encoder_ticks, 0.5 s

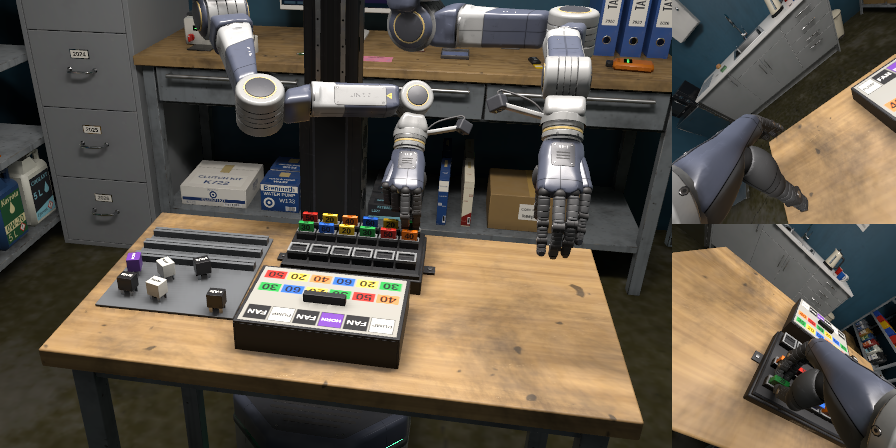R joints -37 67 -85 70 28 -98 107, 333 241 954, 4 2 -100, 100 -2 4, 8, tips 15 36 124, 25 59 126, 6 59 125, -11 43 56, -22 42 51. L joints 76 90 -91 79 88 -52 5, 549 456 1070, -1 -1 -100, -100 -1 1, 96, tips 15 12 123, 21 -106 124, 4 -106 125, -13 -107 122, -28 -104 102. Torso joints 664. Base. Camera 1526 317 1566, -87 -16 -46, -19 98 0
1629,2808,1086,2850,2369,934,3262,8,15,36,124,25,59,126,6,59,125,-11,43,56,-22,42,51,2910,3078,1007,2950,3047,1458,2110,96,15,12,123,21,-106,124,4,-106,125,-13,-107,122,-28,-104,102,664,0,0,2048

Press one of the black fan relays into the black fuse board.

1842,2829,1058,3074,2390,924,3165,48,15,15,124,24,78,126,6,78,125,-10,41,62,-21,40,56,2911,3079,1008,2952,3047,1457,2112,96,15,12,123,21,-106,124,4,-106,125,-13,-107,122,-28,-104,102,663,0,0,2048
